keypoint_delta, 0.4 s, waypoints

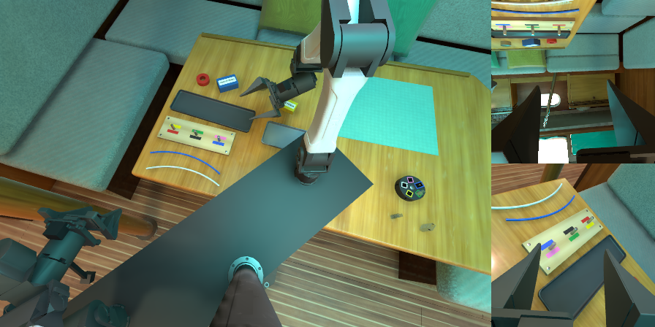R 8 563 401, -87 46 -18, -38 -40 83, 71. L -354 569 91, 9 42 90, -100 5 8, 75. Camera 760, 0 93 36, 100 0 0

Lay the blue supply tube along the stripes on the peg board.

R461511487531537516507518460
